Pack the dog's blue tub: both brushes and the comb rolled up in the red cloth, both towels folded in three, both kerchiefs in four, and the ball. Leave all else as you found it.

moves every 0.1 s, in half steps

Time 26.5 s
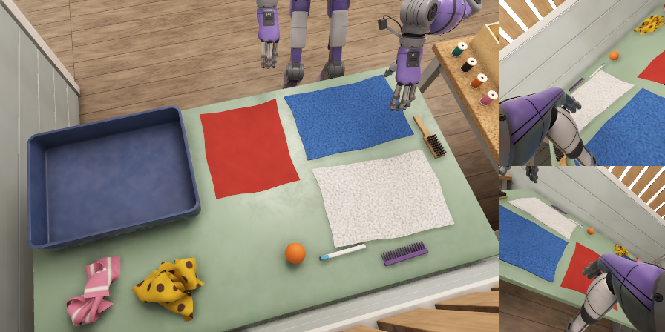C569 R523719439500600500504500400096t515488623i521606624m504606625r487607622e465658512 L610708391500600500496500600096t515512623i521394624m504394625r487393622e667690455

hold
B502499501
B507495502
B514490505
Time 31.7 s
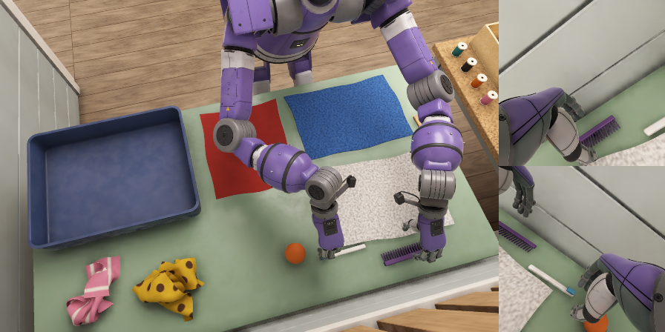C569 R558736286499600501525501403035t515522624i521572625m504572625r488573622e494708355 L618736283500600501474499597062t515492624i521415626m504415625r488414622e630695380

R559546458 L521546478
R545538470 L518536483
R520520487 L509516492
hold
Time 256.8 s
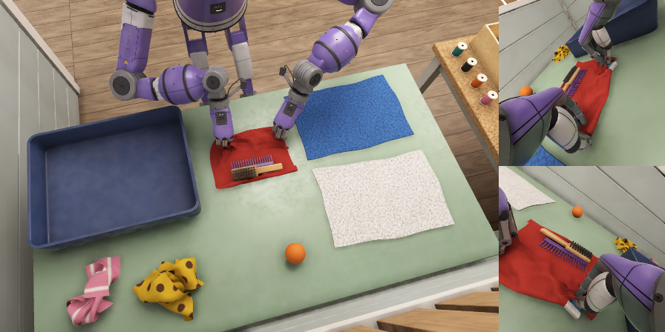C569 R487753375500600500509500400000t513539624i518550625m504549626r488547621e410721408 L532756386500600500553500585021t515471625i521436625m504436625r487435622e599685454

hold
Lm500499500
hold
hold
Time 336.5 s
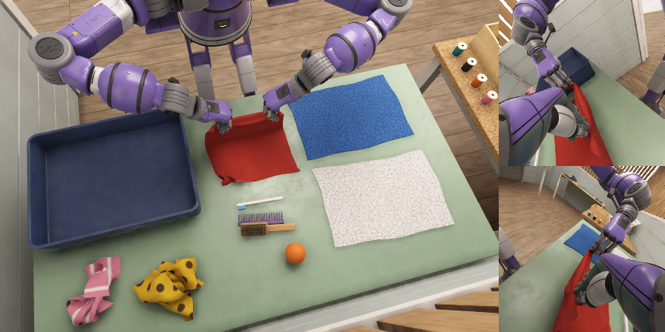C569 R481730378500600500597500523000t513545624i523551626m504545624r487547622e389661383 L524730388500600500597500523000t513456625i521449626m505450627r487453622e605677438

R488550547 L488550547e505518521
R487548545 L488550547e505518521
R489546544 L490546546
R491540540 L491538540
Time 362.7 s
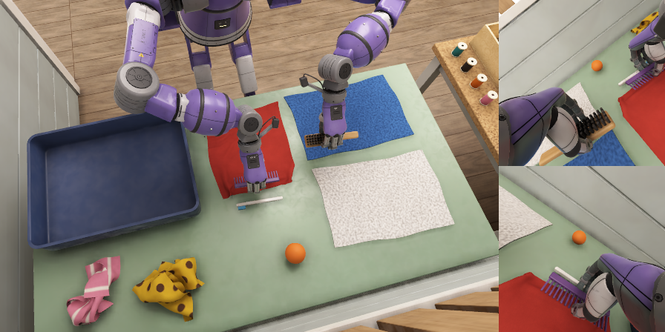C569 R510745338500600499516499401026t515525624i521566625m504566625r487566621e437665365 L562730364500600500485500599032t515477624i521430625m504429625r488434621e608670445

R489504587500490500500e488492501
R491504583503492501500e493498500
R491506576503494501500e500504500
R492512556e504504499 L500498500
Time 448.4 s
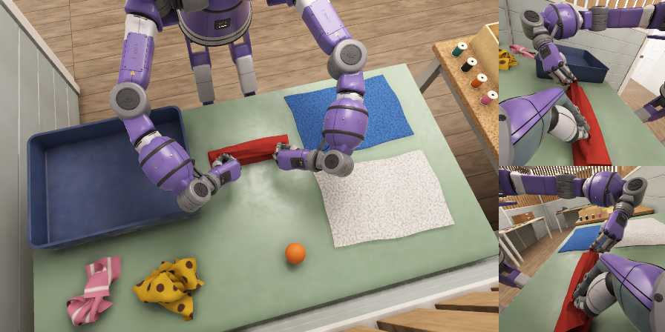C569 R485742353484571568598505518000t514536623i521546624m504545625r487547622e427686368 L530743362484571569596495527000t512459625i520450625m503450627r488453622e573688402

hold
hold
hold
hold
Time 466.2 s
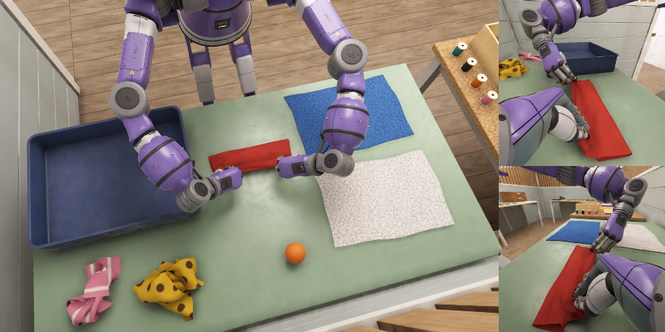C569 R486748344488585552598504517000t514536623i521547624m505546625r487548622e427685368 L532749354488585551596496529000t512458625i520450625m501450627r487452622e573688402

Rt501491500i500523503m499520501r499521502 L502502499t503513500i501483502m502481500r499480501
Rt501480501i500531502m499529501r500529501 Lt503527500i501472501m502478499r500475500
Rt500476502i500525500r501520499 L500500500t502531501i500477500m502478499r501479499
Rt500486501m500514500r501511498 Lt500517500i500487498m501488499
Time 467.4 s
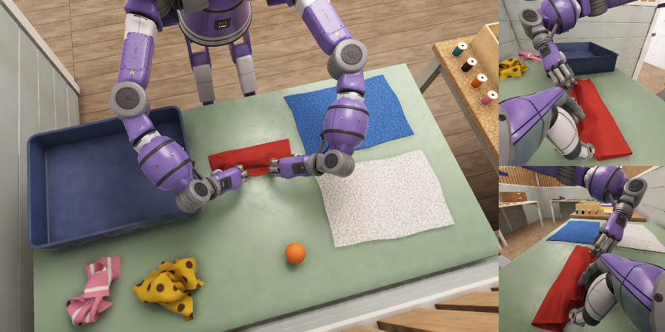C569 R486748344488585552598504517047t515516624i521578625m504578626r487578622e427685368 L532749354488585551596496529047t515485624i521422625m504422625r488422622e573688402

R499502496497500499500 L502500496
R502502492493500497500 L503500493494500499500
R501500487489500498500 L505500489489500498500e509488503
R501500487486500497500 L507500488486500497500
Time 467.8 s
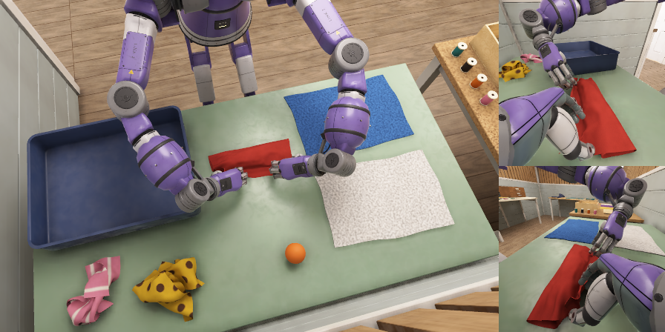C569 R486748342489588546598504517047t515516624i521578625m504578626r487578622e427685368 L533749352489588547596497529047t515485624i521422625m504422625r488422622e573687402

R501502487486500497500 L505500489486500497500
R500502486485500496500 L506502491485500496500
R498496487481502496500 L508498490481498493500
R498488489476508497500 L506488491476494492500
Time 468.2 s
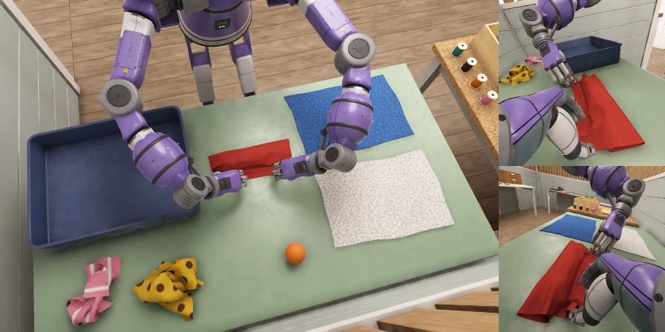C569 R487748339491593537599503516047t515516624i521578625m504578626r487578622e423684368 L534750349492592537596497529047t515485624i521422625m504422625r488422622e577685404

R497478492472514497500e440466511 L506476494473488492500
R498470497472520497500e437458514 L506468498474484491500
R499466498474524498500 L504466499476482490500
R497466499474524498500 L503466501477482491500
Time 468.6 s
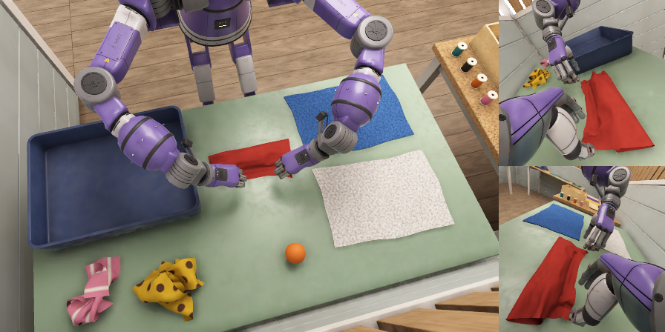C569 R486742337496599515600504499047t515516624i521578625m504578626r487578622e410676371 L536743347496599515591497542047t515485624i521422625m504422625r488422622e588678412

R497468499479520497500 L503468501481484493500
R498482501490510500500 L501484502491492497500
L502496499
L501502497500500500500
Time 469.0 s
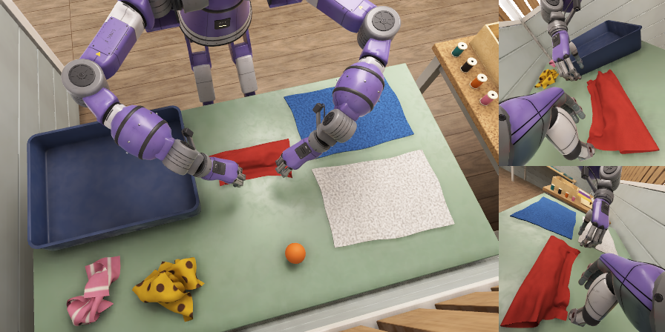C569 R486738337497600508600503492047t515516624i521578625m504578626r487578622e405671373 L536739347498600509588498547047t515485624i521422625m504422625r488422622e592675416

hold
hold
hold
R496500508497514499500t500495500i500504500m500504500r500504500 L501500509499486498500t500504500i500496500m500495500r500495500e513484515
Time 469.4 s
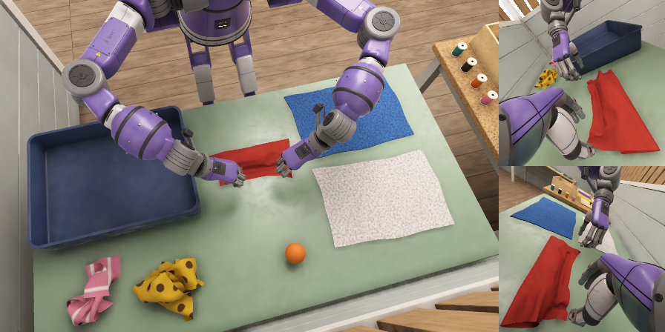C569 R486738337498600508600503491047t515516624i521578625m504578626r487579622e405671373 L536740347498600508588498548048t515485624i521422625m504422625r488421622e592675416

R491500516494526499500t500490500i500510500m500510500r500510500 L502500518496470498500t500510500i500490500m500490500r500490500e523472528
R491500518494530499500t500488500i500512500m500512500r500512500 L501498523496466498500t500513500i500486500m500487500r500487500
R492500520496532501500 L500500524496466498500t500510500i500490500
R491500518496532501500e479474512 L500500522496466498500m500495500
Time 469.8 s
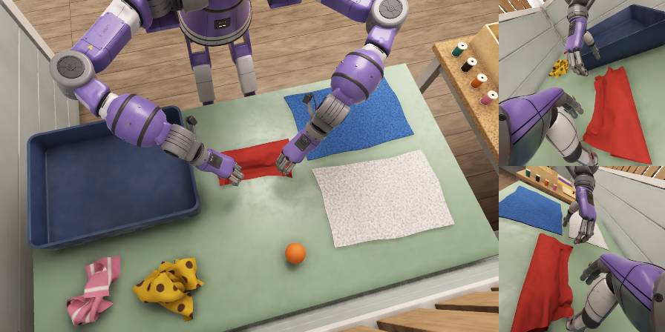C569 R484738341499600504595502468071t515504624i521590626m504590626r487591622e399667376 L537740352499600505572498569074t515497624i521408626m504409625r488408622e597669421

R491500518497532499500t500498500e485476510 L499500520496466498500
R492502520497532499500 L497500521496466498500
R493502519497532499500 L496498519497466499500
R492504517498532501500 L499502520499464498500
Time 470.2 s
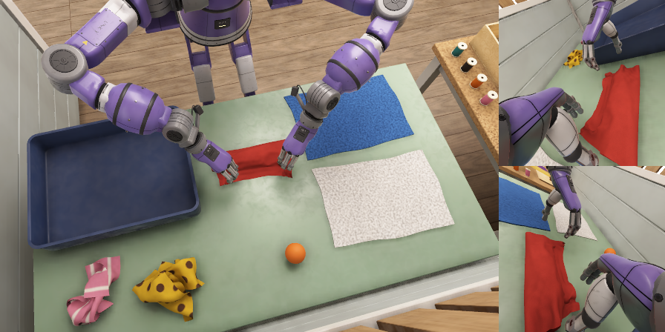C569 R482739345500600502584501446073t515503624i521591626m504591626r487591622e395664378 L536740356499600502552499585076t515499624i521408626m504408625r488408622e599666426

R494500516497532499500 L500500517499466498500
R493502519497534499500 L498500518499464498500
R492502517498534501500 L495500518499464498500e500510500
R495502518498534501500e503508498 L495500518499464498500e497510495
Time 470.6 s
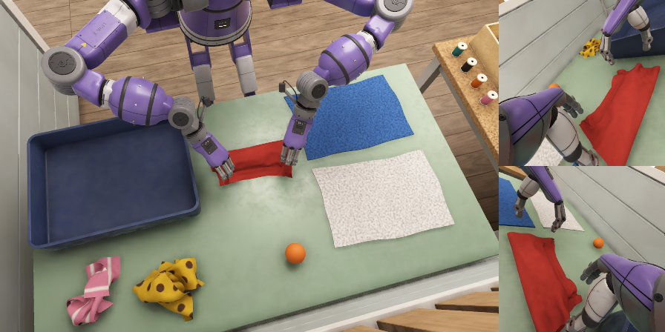C569 R481739348500600500568500426073t515503624i521591626m504591626r487591622e393668380 L536740360500600501528500596076t515499624i521408626m504408625r488408622e600668427

R497504517498534501500 L497500517499466498500e496512493
R497506517500534500500 L497502514500466500500e493514490
R497508517500534500500 L496506515500466500500e490514485
R496512515500532500500 L494512516500468500500e489514483
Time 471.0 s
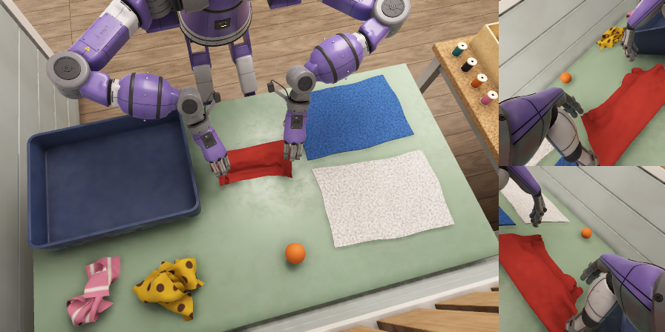C569 R480741352500600500547500411073t515503624i521591626m504591626r487591622e395670378 L535740364500600500502500600076t515499624i521408626m504408625r488408622e599671426

R497518517500534500500 L493518514500466500500
R497526514500534500500 L493526512500466500500
R497534514500532500500 L493534512500468500500
R497536509500520500500 L496536508500480500500
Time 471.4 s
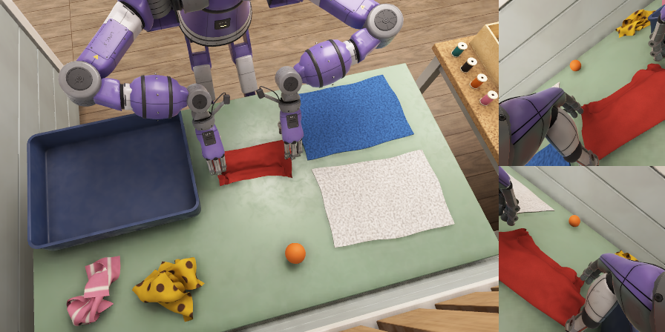C569 R479747355501600500524499403073t515503624i521591626m504591626r487591622e400676376 L533746366499600500478500598076t515499624i521408626m504408625r488408622e596677421

R499536506 L499536503
R498534501 L500534500
R500532500e509510496 L500532500e494512494
R500532500 L500530500
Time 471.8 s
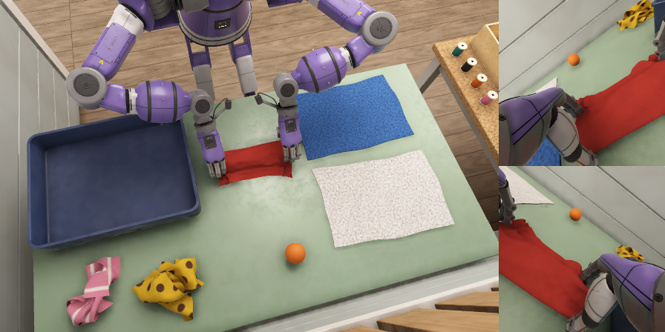C569 R479754355500600500523499403073t515503624i521591626m504591626r487591622e401680375 L533754366500600500477500597076t515499624i521408626m504408625r488408622e594681420

R502528499 L500528500
R500518500 L501518502
L500506500
hold
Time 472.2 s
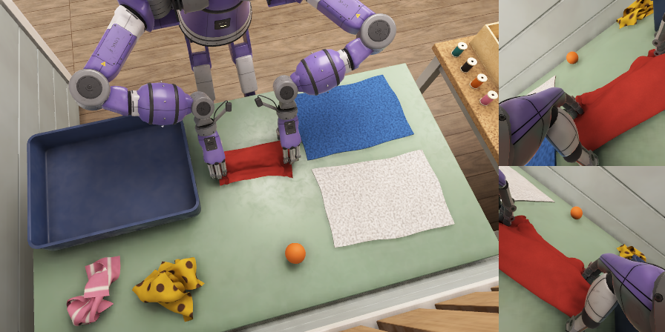C569 R479756355500600499523499403073t515503624i521591626m504590625r487591622e402682375 L533756366500600499477501597076t515499624i521408626m504408625r488408622e594683420

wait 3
Rt500503500i500498500m500497500r500498500 Lt500497500i500502500m500503501r500502500
Rt500506500i500496500m500495500r500495500 Lt500495500i500504500m500505501r500504500
Ri500496500 Lt500495500m500505500r500504500
Rt500506500i500496500m500495500r500495500 Lt500495500i500504500m500505500r500504500
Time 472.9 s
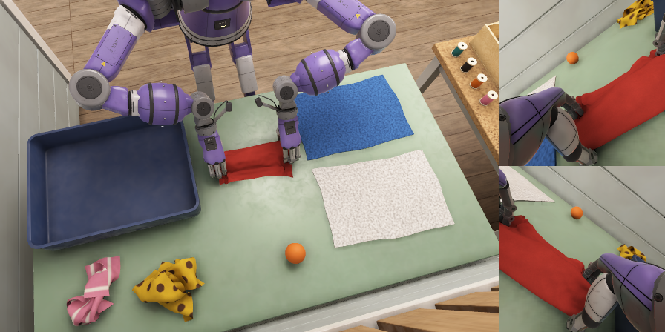C569 R479756355500600499523499403066t515506624i521587625m504587625r487587622e402682375 L533756366500600499477501597068t515494624i521411626m504412625r488412622e594683420

R500504500t500505500i500495500m500495500r500495500 Lt500495500i500504500m500505500r500504500
Rt500505500m500495500r500495500 Li500504500m500505500r500505500
Rt500505500i500495500m500495501r500495500 Lt500495500i500504500m500505500r500505500
Rt500506500i500495500m500496501r500495500 Lt500495500i500504500m500505500r500505500
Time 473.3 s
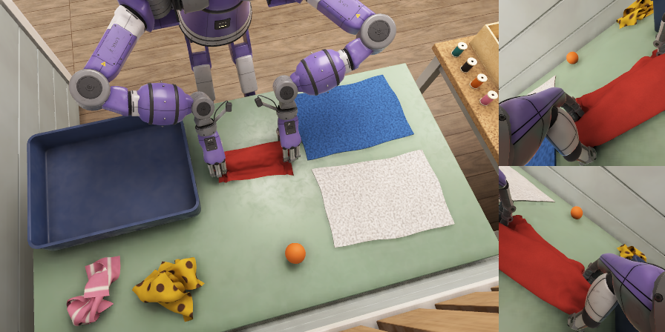C569 R479756355500600499523499403057t515510624i521581625m504582625r487580622e402682375 L533756366500600499477501597059t515490624i521416626m504417625r488417622e594683420

Ri500495500m500495500r500495500 Li500504500m500505501r500505500
Rt500505500i500495500m500495500r500495500 Lt500496500i500505500m500505500r500505500
Rt500505500i500495500m500495500r500495500 Lt500496500i500505500m500505500r500505500
Ri500495500m500496500r500495500 Lt500496500i500505500m500505500r500505500
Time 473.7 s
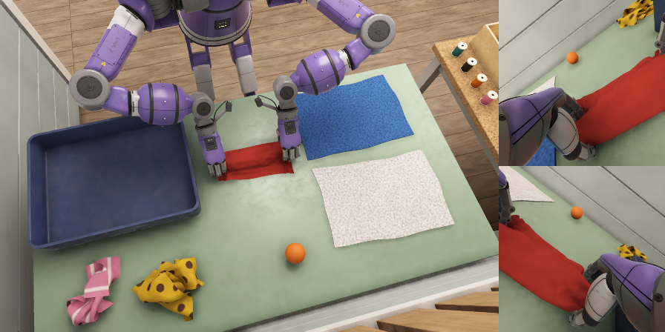C569 R479756355500600499523499403047t515514624i521576626m504576625r488574622e402682375 L533756366500600499477501597049t515486624i521421626m504423625r488424622e594683420

Rt500505500i500495500m500496500r500495500 Lt500496500i500505500m500505500r500505500
Rt500505500i500495500m500496500r500495500 Lt500496500i500505500m500504500r500505500
Rt500505500i500494500m500496500r500495500 Lt500496500i500505500m500504500r500506500
R498504501501500502500t500505500i500494500m500496500r500495500 Lt500495500i500506500m500504500r500506500
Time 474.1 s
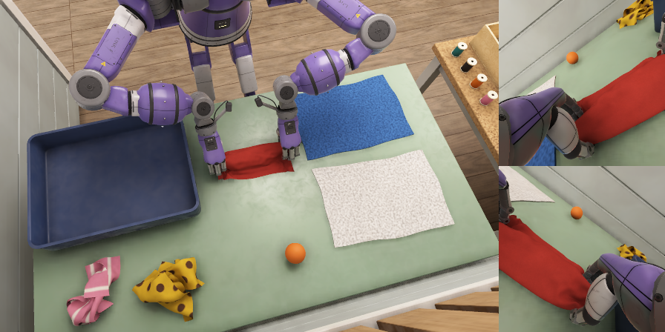C569 R479756355501600499523499403038t515517624i521571626m504571625r488567622e402682375 L533756366500600499477501597041t515482624i521426626m504428625r488431622e594683420

Rt500505500i500494500m500496500r500495500 L500504500502500499500t500495500i500506500m500504500r500506500
Rt500505500i500494500m500496500r500495500 Lt500495500i500506500m500504500r500506500
Rt500505500i500493499m500496500r500494500 Lt500495500i500506500m500504500r500506500
Rt500505500i500493499m500496500r500494500 Lt500495500i500506500m500504501r500506500
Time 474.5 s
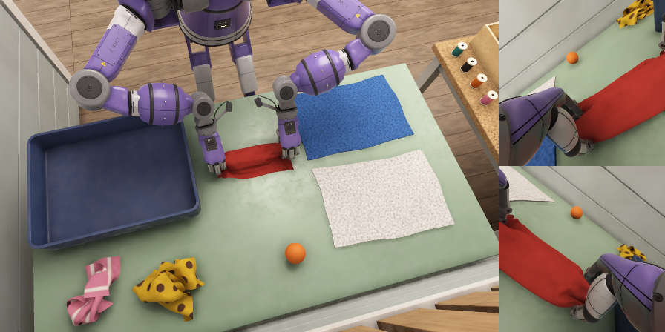C569 R479756355500600499523499403027t515523624i521564625m504566625r487560622e402682375 L533756366500600499477501597030t515478625i521432626m504433625r488438622e594683419

Rt500505500i500494500m500496500r500494500 Lt500494500i500507500m500504501r500506500
Rt500506500i500496500m500496500r500494500 Lt500494500i500507500m500505500r500506500
Rt500506500i500495500m500496500r500494500 Lt500494500i500507500m500506500r500506500
Rt500507500i500494500m500496501r500494500 Lt500494500i500507500m500506500r500506500
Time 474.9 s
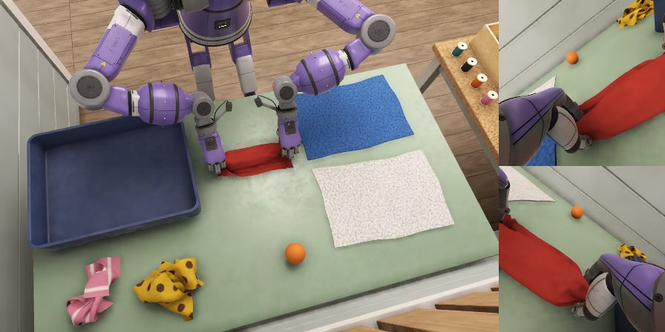C569 R479756355500600500523500403019t515526625i521558626m504561625r487553622e402681375 L533756366500600499477501597016t515471625i521439626m504440626r488446622e594683419

Rt500508500i500494500m500496501r500494500 Lt500494500i500508499m500506500r500506499
Rt500509499i500493499m500495500r500495499 Lt500494500i500508499m500506500r500506499
Rt500510499i500493499m500494499 Lt500494499i500508499m500506499
R499506498t500510499i500494499m500494500 Lt500493499m500506499
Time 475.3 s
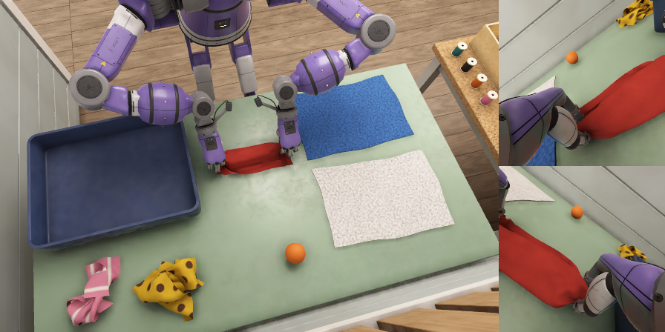C569 R479756355500600500523500403006t515532625i521551626m504554625r487547621e402681375 L533756366500600500477500597004t515466625i521447626m504447625r488453621e594683419

Ri500495499m500495500 Lt500493500i500506499m500505500
Rt500509499m500495500 Lt500493499i500506498m500505500
Rt501510499m500494500 Lt500496499i500503499m500501500
Rt501511499 Lt501483494i499510496m500505497
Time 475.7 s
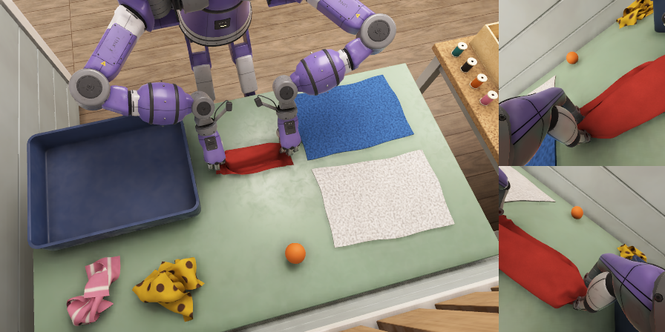C569 R479756355500600500523500403000t514534626i521550625m504548626r487547621e402681375 L533756366500600500477500597001t515465625i522448626m504449626r488453621e594683419

Rt501512498 Lt503472489i498516493m500508496
Rt501515496i500495498m500497498 Lt504464483i497521490m501510494
Rt503526490i499488495m501493496
Rt504536483i498481491m501490494
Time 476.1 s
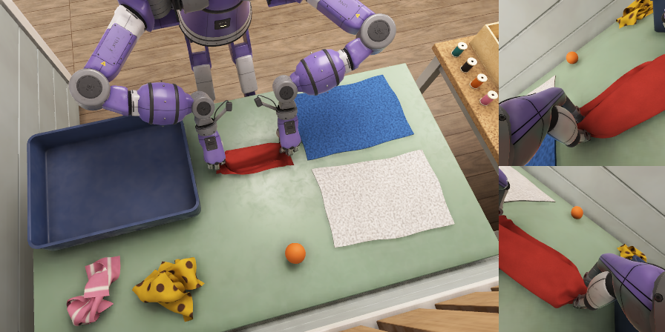C569 R479756355500600500523500403000t515537626i522550626m504548626r487547621e402681375 L533756366500600500477500597000t516464625i522449626m505449626r488453621e594683419

Rt504538482i497480491m501489494
hold
Ri498479490
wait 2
R500506500 L499504498
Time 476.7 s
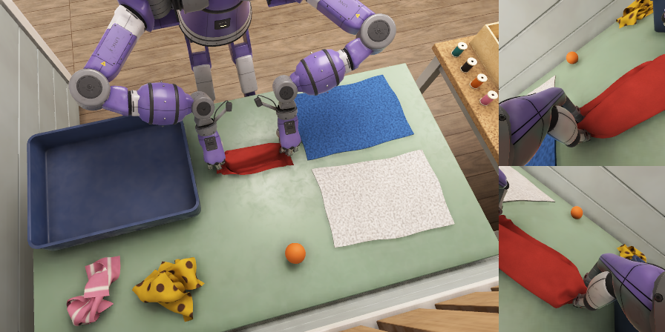C569 R479756355500600499523499403000t516537626i521550626m507548626r487547621e402681375 L533756366500600500477500597000t516464625i522449626m505449626r488453621e594683419

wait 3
R502508499
hold
L499506498
hold
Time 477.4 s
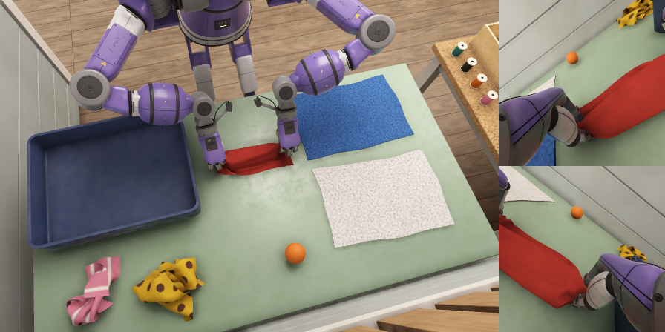C569 R480756355500600499523500403000t516537626i521550626m507548626r487547621e403681375 L533756366500600500477500597000t516464625i522449626m505449626r488453621e593683419

hold
hold
hold
L499506498
R502508499
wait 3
L499506498
R503508501
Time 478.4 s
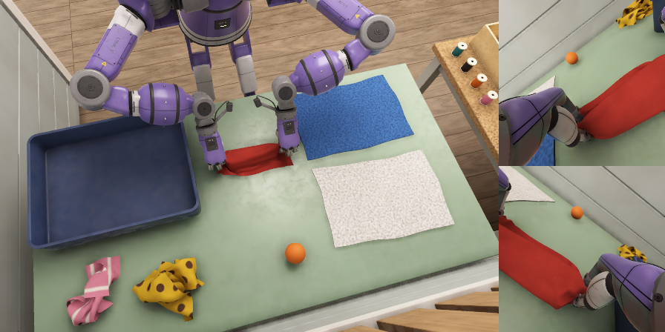C569 R480756355500600499523500403000t516537626i521550626m507548626r487547621e403681375 L533756366500600500477500597000t516464625i522449626m505449626r488453621e593683419

hold
hold
R500508500
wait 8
R500498500 L497496499
R501490502 L497488499
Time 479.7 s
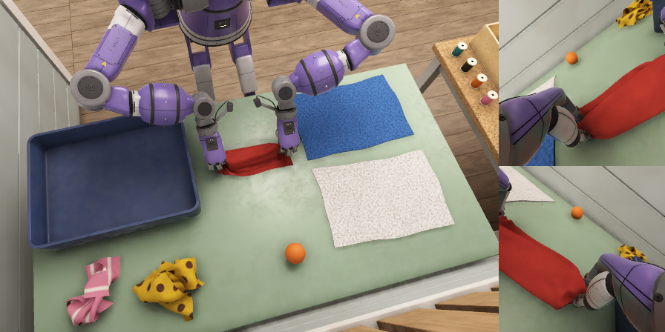C569 R480756355500600500523500403000t516537626i521550626m507548626r487547621e403681375 L533756366500600500477500597000t516464625i522449626m505449626r488453621e593683419

R503482501 L499482498
R503478501 L499478498
R502478499 L497478499
R502478499 L497478499
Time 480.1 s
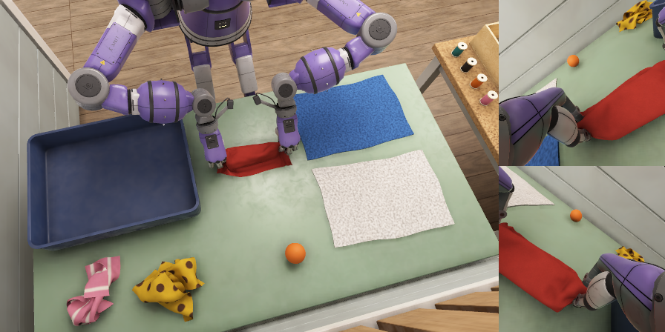C569 R480752355500600500523500403000t516537626i521550626m507548626r487547621e403680375 L532752366500600500477500597000t516464625i522449626m505449626r488453621e593681419

R502478499 L499478498e501482497
R501480502 L499478498
R501480502 L497480499
R502480499 L497482499
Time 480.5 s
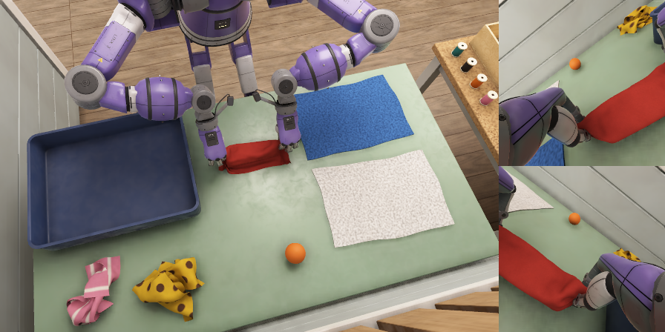C569 R481747355500600500523500403000t516537626i521550626m507548626r487547621e402677375 L532747366500600500477500597000t516464625i522449626m505449626r488453621e594678418

R502488499 L500488500
hold
hold
hold
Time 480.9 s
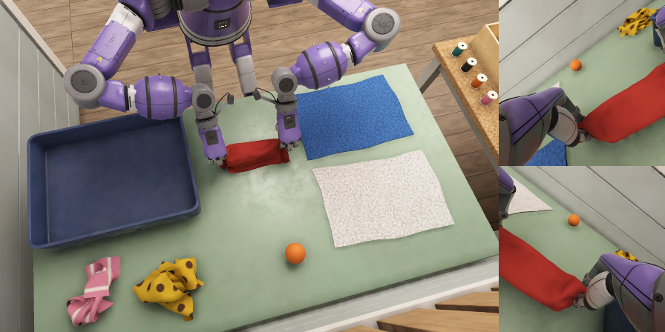C569 R481746355500600500523500403000t516537626i521550626m507548626r487547621e402677375 L532745366500600500477500597000t516464625i522449626m505449626r488453621e594677418

hold
hold
R503480493e501482497 L501482494
R504462488e501472497 L503462486
R504452485e497470499 L503452483
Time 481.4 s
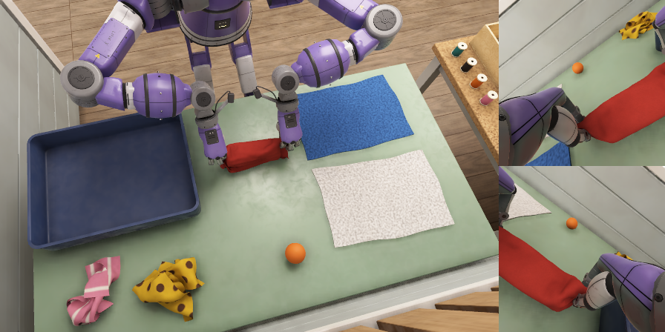C569 R481740353500600500523500403000t516537626i521550626m507548626r487547621e402673374 L532740364500600500477500597000t516464625i522449626m505449626r488453621e594675418

R503456486e496476501 L504456485
R504454485e497474499 L503454483
R504454485e500476500 L504454485
R503452483e498472501 L504452485
